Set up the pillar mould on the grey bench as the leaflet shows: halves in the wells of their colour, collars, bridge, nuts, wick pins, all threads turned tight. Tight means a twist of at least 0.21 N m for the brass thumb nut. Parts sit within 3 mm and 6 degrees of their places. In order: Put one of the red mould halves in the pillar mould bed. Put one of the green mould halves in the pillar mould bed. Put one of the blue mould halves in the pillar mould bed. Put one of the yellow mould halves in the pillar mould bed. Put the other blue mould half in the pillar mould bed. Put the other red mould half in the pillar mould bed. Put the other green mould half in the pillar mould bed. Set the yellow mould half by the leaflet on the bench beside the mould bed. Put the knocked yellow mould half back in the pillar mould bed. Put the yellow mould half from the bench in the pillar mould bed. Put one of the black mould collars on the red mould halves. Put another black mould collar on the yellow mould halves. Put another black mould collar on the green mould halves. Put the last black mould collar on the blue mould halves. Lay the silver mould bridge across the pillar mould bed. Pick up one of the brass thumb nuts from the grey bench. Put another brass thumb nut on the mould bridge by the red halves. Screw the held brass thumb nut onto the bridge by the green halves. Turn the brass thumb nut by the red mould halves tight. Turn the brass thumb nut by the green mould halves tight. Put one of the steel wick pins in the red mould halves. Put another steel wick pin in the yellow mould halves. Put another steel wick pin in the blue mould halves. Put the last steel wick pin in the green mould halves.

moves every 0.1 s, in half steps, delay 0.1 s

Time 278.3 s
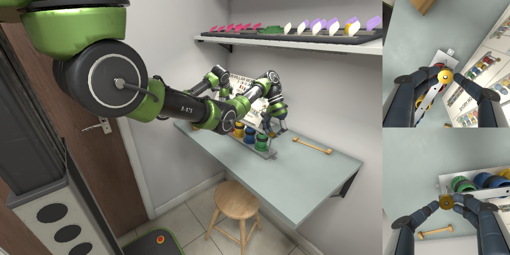C532 R585624428499600501435499576025t500478643i512521646m488520645e512579379 L540624498499600498536502593027t500522644i512479646m488479646e459588446

R498498495499342497500t500496502i500499501m500499501 L498496499503342499500t500498501i500503501m500502501
R499498497500342496500t500508499i500493499m500493499 L498496499504340502500t500498500i500502500m500501500
R501498498502358496500t500521492i500484494m500484494 L497496501504356502500t500489497i500508498m500508498
R501498498502438496500t500532484i500476489m500476489 L497496501504438502500t500480491i500515494m500515494
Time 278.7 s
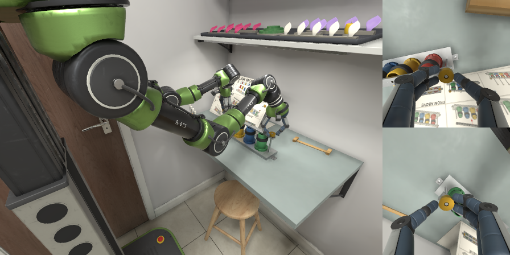C532 R584624428498600500400498499022t500479644i512518646m488518646e506590369 L540624498501600498453502588025t500522645i512480646m488480646e470575449

R499500497501532498500t500526487i500480491m500478490 L496498500502532501500t500476489i500518493m500518493
R497498496501606498500t500524489i500480492m500478491 L496498498502606501500t500477490i500519493
R497498496501642498500t500520492i500482494m500481493 L496496498502642501500t500479491m500514495
R497498496499656497500t500515495i500487496m500485495 L496496498502656501500
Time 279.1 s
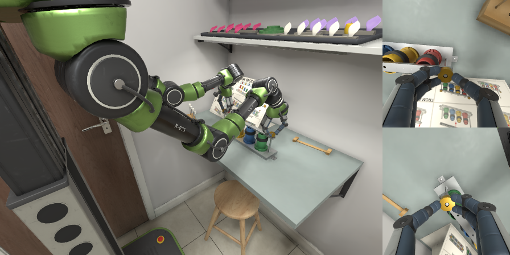C532 R585624428498600500401498512018t500482643i512516645m488517645e507587372 L540624498501600499464502593019t500519644i512481645m488484644e466581447

R497498496499660497500t500512496i500490497m500489497 L496496498503660499500t500484494i500514496m500510497
R498498495496662498500t500505499i500497499m500496499 L496496498503662499500t500494498i500505499m500503499
R498496495496646498500t500501500i500500499m500501500 L498494499504646497500t500501500i500499500m500499500
R500496496496564498500t500499500i500501500m500502500 L497494501504564497500t500501500i500497500m500498500
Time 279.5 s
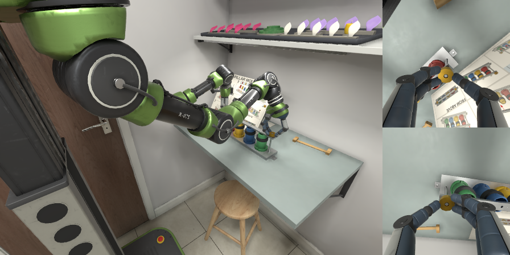C532 R585624428499600502445498583020t500481644i512517645m488517646e515572381 L541624497499600498547503588020t500520644i512482646m488485645e456590446

R500494496496468498500t500498499i500502499m500502499 L496494503504470497500t500501500i500497500m500497500
R499496497498394499500t500499499i500501500 L496494503501396498500
R497496496498358499500m500501500 L497494501501360498500t500500499
R497496496498346499500 L498494499503346499500
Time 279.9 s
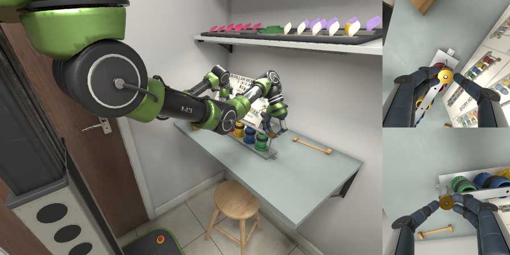C532 R585624428499600501435499576025t500478643i512520645m488519645e511579378 L540624498499600498536502593026t500522644i512479646m488480645e459588446

R497496496499342497500t500495502i500499501m500500502 L498496499504342500500t500503501i500502501m500497501
R499498497499342497500t500507499i500494499m500494499 L498496499504340502500t500491498i500508498m500506499
R501500498500358496500t500520493i500484495m500484495 L497498501504356502500t500479492i500517494m500516495
R502500496502440496500t500532484i500476490m500476489 L497498501504438502500t500468484i500524489m500524490
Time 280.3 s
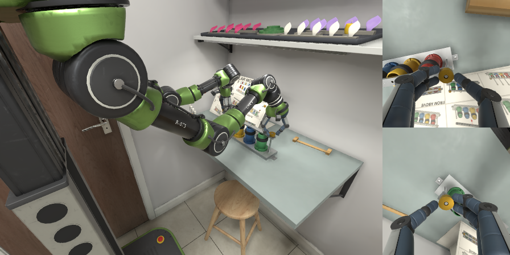C532 R584624428498600500400498499023t500478644i512518646m488518646e506590369 L540624498501600498453502588023t500521644i512482646m488481645e470575449

R500500496501532498500t500528486m500479491 L497498501502532501500t500472486i500520491m500521491
R498500495501606498500t500525488i500476490 L498498499502606501500t500474488i500521492m500520492
R498498495501642498500t500523489i500477490m500480492 L498496499500642500500t500476489i500520492m500519493
R498498495499656497500t500522490i500478491m500482493 L498496499503656499500t500481492i500515494m500514495
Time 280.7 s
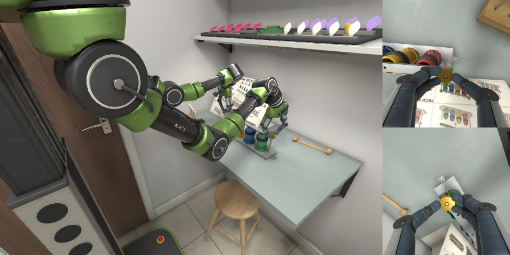C532 R585624428499600500400499502019t500481643i512518645m488516645e506589370 L540624498501600498455502589018t500518643i512483645m488483645e468577448

R498498495499660497500t500517493i500484494m500487495 L498496499503658499500t500488496i500510497m500509497
R498498495496660498500t500506498i500494498m500495498 L498496499504660497500t500496499i500503499m500503499
R497496494496644498500t500499500i500501500m500501500 L498496499504644497500t500500499i500499500m500499500
R498496495496562498500t500498500i500502500m500502500 L498494499504562497500t500501500i500498500m500498500
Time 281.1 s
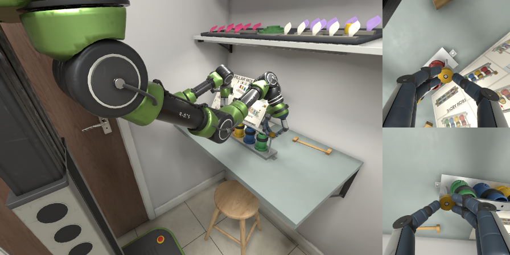C532 R585624428499600502445498583020t500480643i512518645m488517645e515572381 L540624498499600498548502588020t500520644i512483645m488483645e456590446

R498494495498468499500i500502500m500502500 L497494501502468496500t500501500i500497500m500498500
R499496497498394499500 L497494501501394498500t500501500
R497496496498358499500 L496496498501358498500
R497496496499346497500 L499496497503346499500m500501499
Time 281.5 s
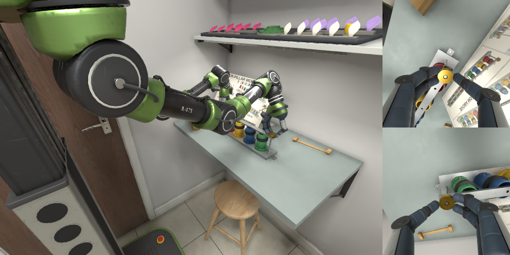C532 R585624428499600501435499576025t500478643i512521646m488519645e511579378 L540624498499600498537502593025t500522644i512480646m488480646e459588446

R499496497499342497500t500497502i500502501m500505501 L498496499503342499500t500498499i500501499m500502499
R499498497499342497500t500497503 L498496499504340502500i500502500
R501498498500350496500m500504501 L497498501504348502500t500497499m500501500
R501498498502390496500t500499501 L495496502503388504500i500501500
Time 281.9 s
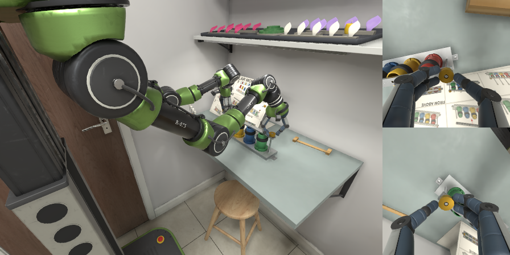C532 R584624428498600499400498499030t500475645i512522646m488523646e506590369 L540624498501600498453502588024t500522643i512481645m488481645e470575449

Ri500501500
Rt500501499 Lt500497499
hold
hold
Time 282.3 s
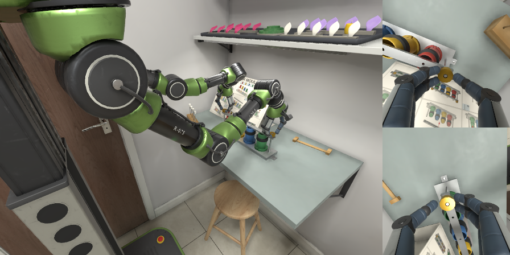C532 R585624428500600500407500463031t500475646i512523647m488523646e506592366 L540624498500600500424500565024t500521643i512480646m488480645e474568451

R498498499500498500500
Lt500497500m500502500
Li500502499m500502499
Lm500503499
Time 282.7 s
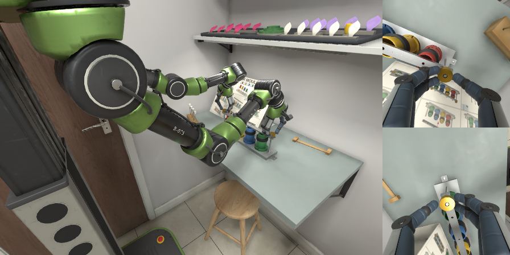C532 R585624428500600500407500462030t500476645i512523647m488523646e506592366 L540624498500600500423500564024t500521643i512480646m488480645e474568451

Li500503499
hold
Lm500503499
hold
Lm500504499
L496498498
Li500504500
Lt500497499
hold
Li500504499
R496500498500526500500t500504500i500495500m500496500 L498500499501526498500t500495499i500506498m500504499
R496500498500574500500 L498500499501572498500t500487496i500512496m500511497
R496500498500618500500m500496500 L498502499501616498500t500480492i500517494m500516495
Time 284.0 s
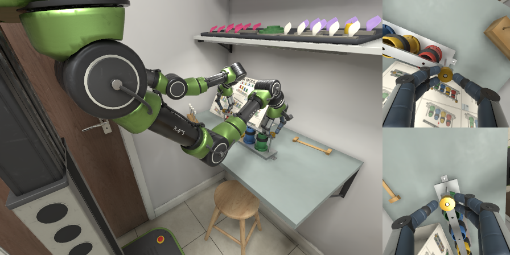C532 R585624428500600500407500464030t500476645i512523646m488523646e506592367 L540624498500600500425500566022t500520644i512481646m488481645e473569451

R498500499501644498500t500506498i500496499m500496499 L498500499500644500500t500477490i500519493m500517494
R498498499499654497500t500514495i500491497m500490497 L498500499502656501500t500476488i500520492m500517493
R498498499497658496500t500517493i500489496m500488496 L496500498503658499500t500474487i500522491m500518492
R499496497496660498500t500508497i500495498m500496498 L496498498503660499500t500487495i500511496m500509497
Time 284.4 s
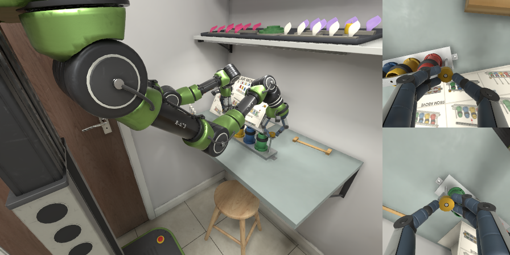C532 R584624428499600501405498533021t500480645i512518646m488518646e508586373 L540624498500600498484502599019t500519643i512482646m488484645e465582447

R496494498496660498500t500498501i500501501m500502501 L496498498503660499500t500501500i500501500m500499500
R497492496496608498500t500496501i500502501m500504501 L496496500504608497500t500502500i500498500m500498500
R499490497496514498500t500495501i500504501m500505501 L496496503504514497500t500502500i500497500m500497500
R499492497498426499500t500496500i500503500m500505500 L497496501502428496500m500498500
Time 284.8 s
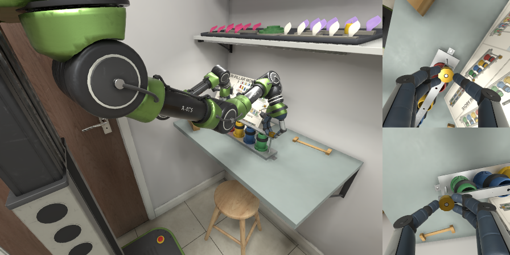C532 R584624428500600501463500593025t500478645i512520647m488519646e516570383 L540624498499600499564501577023t500521643i512480646m488482645e455591446

R499496497500372500500 L498496499501374498500m500499500
R498496495500350500500t500499500i500503500 L498494499501352498500
R498496495499344497500 L498494499503342499500
R497498496499342497500t500504501i500497500m500496501 L497496501504340502500t500500502i500502501m500497501
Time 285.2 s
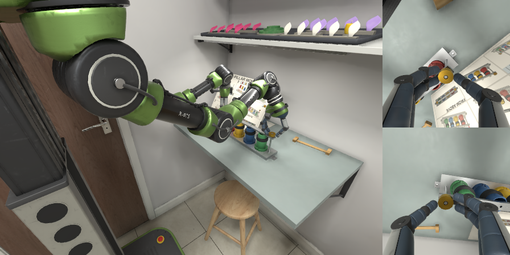C532 R584624429499600501420498560031t500475645i512522647m488523646e510580377 L540624498500600498516502599026t500522643i512479646m488480645e460587446

R499500497500342496500 L498498499504340502500
R501500498500394496500t500505500i500495500m500496500 L496498500504392502500t500498500i500503499m500502500
R501500498502486496500t500503499i500498499m500499499 L496498500504486502500t500483494i500514495m500515496
R497500496501574498500t500508497i500494498m500495498 L496498500502574501500t500472486i500523490m500525491
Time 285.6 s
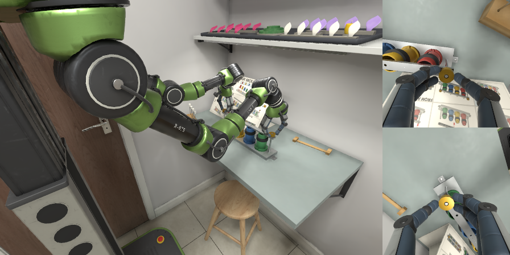C532 R585624428499600500402499483025t500478646i512520647m488520647e506590369 L540624498501600499438501579026t500523645i512481646m488478646e471574449

R497498496501628498500t500502500i500498500m500498500 L497498501500628500500t500478490i500518493m500518493
R496498498501650498500t500504499i500498500m500498500 L497498501500650500500t500481492i500516494m500514495
R498496499499658497500t500508497i500496499m500494498 L497496501503658499500t500480492i500517494m500514495
R499496497498662499500t500505498i500498499m500497499 L498496499503660499500t500490497i500509498m500507498
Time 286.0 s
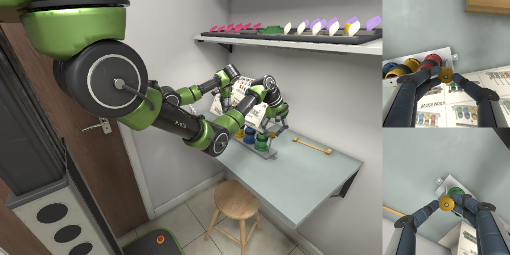C532 R584624428499600501409499542022t500479646i512518647m488519646e509583376 L540624498500600498495502600018t500519643i512483645m488484645e462586446

R497494496496662498500t500499500i500500499m500501500 L498496499504660497500t500500499i500501500m500501500
R497492496496610498500m500503501 L500494500504608497500t500501500i500499500m500499500
R497490496496516498500t500497500i500502500m500505500 L499494502504516497500t500502500i500497500m500497500
R498492495498428499500t500497500i500503500m500505500 L497492501502428496500t500501500
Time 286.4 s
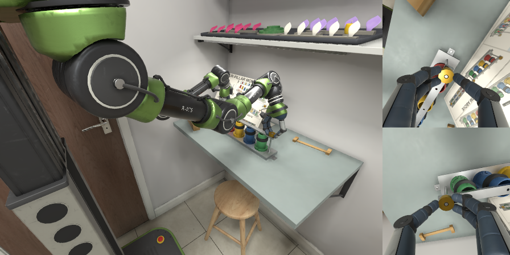C532 R585624428500600501463499593024t500478645i512519646m488519646e516570382 L540624497499600499564502577022t500521644i512481646m488483645e455591446

R497494496498372499500t500497500 L497494501501374498500i500499499
R498496495498350499500i500502500 L498494499501350498500
R498496495499344497500i500502500 L498494499503344499500t500499499m500501499
R500498496499342497500t500501500i500500501 L498496499504340500500t500498500i500502500m500502500
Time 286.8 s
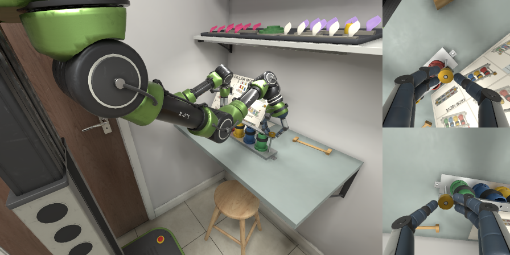C532 R584624429499600501414499551031t500475645i512522646m488523646e509584375 L540624498500600498505502600025t500522644i512480645m488480645e463584447

R499500497499342497500t500509498i500493499m500494499 L497498501504340502500t500485496i500512497m500512497
R501500498500394496500t500503500i500497500m500498500 L497498501504392502500t500474489i500521492m500520492
R501500498502486496500t500501500i500497500m500496500 L496500500504486502500t500471486i500523491m500522491
R497500496501574498500t500505499i500496499m500498500 L496500498502574501500t500472486i500524490m500522491
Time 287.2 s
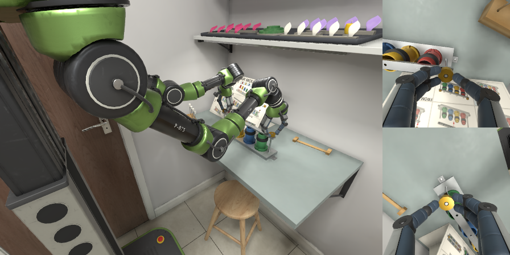C532 R585624428499600500402499480025t500478645i512520646m488520646e506591368 L540624498501600500436501577019t500519643i512482645m488484645e471573450

R497500496501628498500t500515494i500488496m500490497 L496500498500628500500t500475488i500523491m500520492
R496498498499650497500t500519492i500485495m500487496 L496500498500652500500t500476489m500519493
R498498499499658497500t500518492m500487495 L496500500502660501500t500477490i500521492m500517493
R498496499499660497500t500509497i500494498m500494498 L496500498503662499500t500488496i500511497m500509497
